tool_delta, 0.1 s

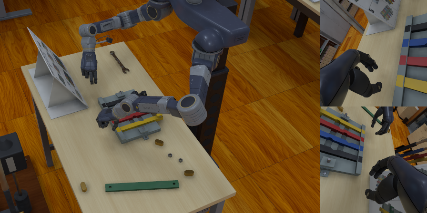R -261 1336 1575, 1 100 0, 11 0 -99, 35, tips 14 22 124, 24 71 125, 7 71 126, -10 40 66, -22 39 59. L -162 1376 1289, -2 100 1, 92 2 -39, 34, tips 15 -22 124, 23 -71 126, 7 -72 126, -10 -40 66, -22 -39 60. Base. Camera 2307, 4 69 72, 100 -5 0

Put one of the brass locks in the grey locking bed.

R500500500t500500500i500499500m500500500r500500500l501501499 L449505499499500485501t500500500m500500499r500500500l500500500 B500500500
